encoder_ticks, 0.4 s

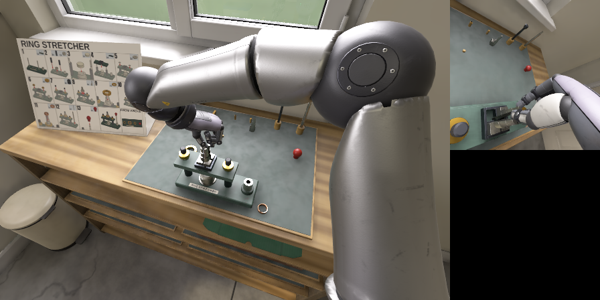R joints 139 8 49 92 118 95 -44, 469 -50 970, -4 0 -100, 20 -98 -1, 0, tips 13 32 105, 14 49 106, 6 37 56, -8 35 50. Torso joints 666. Base. Head -12 49. Camera 128 -17 1337, 65 -14 -75, -21 -98 0
3628,2136,2609,3096,3391,3132,1552,0,13,32,105,14,49,106,6,37,56,-8,35,50,666,0,0,2048,1910,2600

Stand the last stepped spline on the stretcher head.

3643,2145,2617,3081,3387,3149,1513,6,13,26,105,13,52,106,6,37,60,-8,34,55,666,0,0,2048,1910,2600
